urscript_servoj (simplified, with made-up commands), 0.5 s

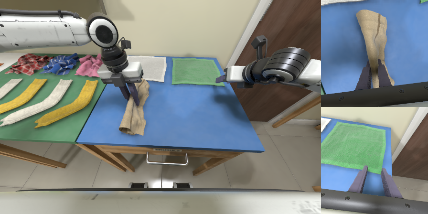R joints 80 67 -79 121 -131 70 62, 563 -296 852, 70 -3 -71, -4 -100 0, 41. L joints 108 34 -104 102 106 -78 61, 448 111 829, -1 -10 -99, -6 -99 10, 16. Torso joints 215. Base. Head 0 52. Camera 145 0 1177, 62 0 -78, 0 -100 0
right: servoj([1.3914, 1.1669, -1.3735, 2.1149, -2.2870, 1.2179, 1.0862])
right: rq_move(173)
left: servoj([1.8797, 0.6000, -1.8147, 1.7801, 1.8566, -1.3647, 1.0639])
left: rq_move(223)
set_torso([0.215])
set_base([0.000, 0.000, 0.0000])
set_head([0.0013, 0.9010])

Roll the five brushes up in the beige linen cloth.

left: rq_move(191)
set_base([0.000, 0.000, 0.0003])
set_head([0.0035, 0.9011])
